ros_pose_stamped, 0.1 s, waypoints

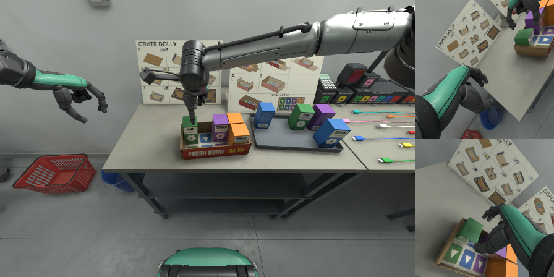R 553 54 139, 0 0 -100, 100 9 0, 68, tips 15 5 124, 24 88 125, 6 88 125, -10 40 64, -22 40 58. L 488 342 187, 0 0 -100, -90 44 0, 42, tips 15 -19 124, 24 -75 125, 7 -75 125, -10 -40 66, -21 -39 59. Base. Head 0 38. Camera 157 1 438, 68 0 -74, 0 -100 0
right_pose: {position: {x: 0.5529, y: 0.0538, z: 0.1391}, orientation: {x: -0.676, y: -0.737, z: 0.002, w: 0.001}}
right_gripper: {position: 0.0677}
right_thumb: {thumb_x: 0.0154, thumb_y: 0.0053, thumb_z: 0.1244}
right_index: {index_x: 0.0237, index_y: 0.0877, index_z: 0.1254}
right_middle: {middle_x: 0.0060, middle_y: 0.0883, middle_z: 0.1254}
right_ring: {ring_x: -0.0100, ring_y: 0.0399, ring_z: 0.0638}
right_little: {little_x: -0.0220, little_y: 0.0399, little_z: 0.0581}
left_pose: {position: {x: 0.4880, y: 0.3418, z: 0.1873}, orientation: {x: 0.530, y: -0.848, z: 0.002, w: 0.001}}
left_gripper: {position: 0.0417}
left_thumb: {thumb_x: 0.0149, thumb_y: -0.0185, thumb_z: 0.1241}
left_index: {index_x: 0.0239, index_y: -0.0752, index_z: 0.1252}
left_middle: {middle_x: 0.0065, middle_y: -0.0753, middle_z: 0.1252}
left_ring: {ring_x: -0.0100, ring_y: -0.0400, ring_z: 0.0663}
left_little: {little_x: -0.0214, little_y: -0.0393, little_z: 0.0594}
base: {forward: 0.0000, left: 0.0000, turn_left: 0.000}
head: {pan: 0.001, tilt: 0.664}

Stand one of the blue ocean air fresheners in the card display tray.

right_pose: {position: {x: 0.5530, y: -0.0262, z: 0.1591}, orientation: {x: -0.675, y: -0.738, z: 0.001, w: 0.000}}
right_gripper: {position: 0.0684}
right_thumb: {thumb_x: 0.0145, thumb_y: 0.0041, thumb_z: 0.1244}
right_index: {index_x: 0.0236, index_y: 0.0879, index_z: 0.1254}
right_middle: {middle_x: 0.0059, middle_y: 0.0882, middle_z: 0.1254}
right_ring: {ring_x: -0.0100, ring_y: 0.0399, ring_z: 0.0658}
right_little: {little_x: -0.0210, little_y: 0.0399, little_z: 0.0591}
left_pose: {position: {x: 0.4880, y: 0.3405, z: 0.1866}, orientation: {x: 0.530, y: -0.848, z: 0.001, w: 0.001}}
left_thumb: {thumb_x: 0.0150, thumb_y: -0.0184, thumb_z: 0.1242}
left_index: {index_x: 0.0238, index_y: -0.0754, index_z: 0.1252}
left_middle: {middle_x: 0.0065, middle_y: -0.0754, middle_z: 0.1252}
left_ring: {ring_x: -0.0101, ring_y: -0.0398, ring_z: 0.0657}
left_little: {little_x: -0.0208, little_y: -0.0389, little_z: 0.0590}
base: {forward: -0.0006, left: 0.0004, turn_left: 0.000}
head: {pan: 0.011, tilt: 0.664}
